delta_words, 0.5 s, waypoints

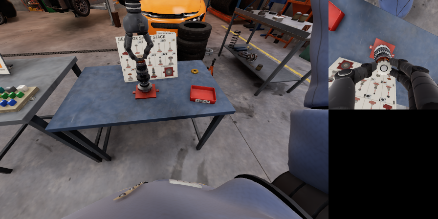R -129 271 592, -3 100 -2, -90 -4 -42, 30, tips 0 -27 176, 15 24 177, -15 27 178. Base. Camera 526, 0 77 63, 100 0 0

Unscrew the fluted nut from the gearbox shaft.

R left 4 away 2 ccw 58 tipleft 1 close 15t500522492i500485495m500480494 B500500500
